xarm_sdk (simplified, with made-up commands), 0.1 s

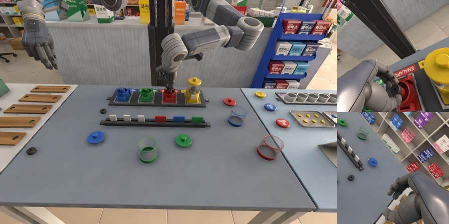R 415 -388 202, 0 0 -100, 94 33 0, 27, tips 15 26 125, 24 68 126, 6 67 125, -10 40 66, -21 39 60. L 359 49 75, 0 0 -100, 98 21 0, 20, tips 16 -29 123, 24 -65 125, 6 -64 125, -10 -42 56, -22 -42 51. Base. Camera 982 36 445, -77 1 -64, 0 100 2
right.set_servo_cartesian([414.6, -387.9, 201.9, 179.9, -0.2, 109.2])
right.set_gripper_position(240)
right.move_thumb(14.8, 25.7, 124.7)
right.move_index(24.1, 68.2, 125.6)
right.move_middle(6.4, 67.4, 125.2)
right.move_ring(-9.7, 40.5, 65.7)
right.move_little(-21.4, 38.8, 59.5)
left.set_servo_cartesian([358.8, 49.1, 74.8, 180.0, 0.1, 102.4])
left.set_gripper_position(177)
left.move_thumb(15.8, -29.5, 123.5)
left.move_index(24.0, -65.2, 124.7)
left.move_middle(5.8, -63.7, 124.8)
left.move_ring(-10.2, -41.6, 56.3)
left.move_little(-21.9, -41.8, 51.2)
base.move(0.0, 0.0, 0.0)

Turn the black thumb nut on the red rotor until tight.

right.set_servo_cartesian([414.8, -387.9, 202.0, 180.0, -0.1, 109.2])
right.set_gripper_position(237)
right.move_thumb(15.0, 25.7, 124.7)
right.move_index(24.0, 68.5, 125.5)
right.move_middle(6.2, 67.6, 126.0)
right.move_ring(-9.8, 40.4, 65.8)
right.move_little(-21.1, 38.9, 59.0)
left.set_servo_cartesian([357.8, 50.2, 75.3, 180.0, 0.0, 108.9])
left.set_gripper_position(221)
left.move_thumb(15.8, -26.5, 123.5)
left.move_index(23.9, -68.3, 124.7)
left.move_middle(5.8, -66.7, 124.8)
left.move_ring(-10.4, -41.2, 56.3)
left.move_little(-21.2, -40.9, 52.0)
base.move(-0.2, 0.1, 0.0)
